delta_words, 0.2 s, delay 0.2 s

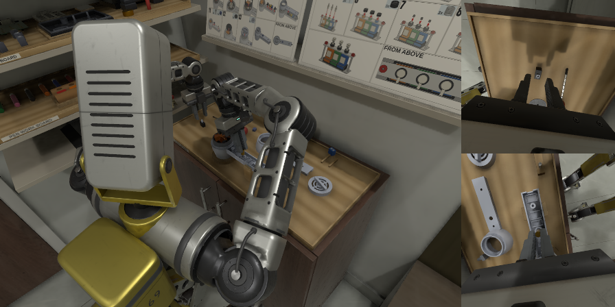R -13 562 653, 18 96 -20, -74 0 -67, 11. L -177 607 929, 0 100 0, 83 0 55, 30. Base. Camera 683, -6 67 74, 100 9 0

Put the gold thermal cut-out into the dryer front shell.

R right 1 down 9 away 1 close 3 L right 0 B500500500
